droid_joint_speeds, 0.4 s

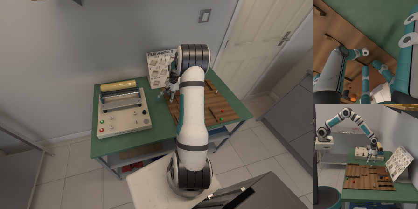R joints 27 42 91 0 47 0, 581 -266 78, -1 1 -100, 89 -46 -1, 35, tips 0 -25 146, 111 -36 131, 15 20 146, -15 21 146, -112 -37 129. Torso joints 697. Base. Camera 12 150 819, 57 -29 -77, -45 -89 0

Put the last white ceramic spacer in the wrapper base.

[0.02, 0.04, -0.03, 0.00, -0.01, -0.02, 0.78, 0.000, 0.000, 0.000, 0.000, 0.000, 0.000, 0.000, 0.000, 0.000, 0.000, 0.000, 0.000, 0.000, 0.000, 0.000, 0.000, 0.000, 0.000, 0.000]
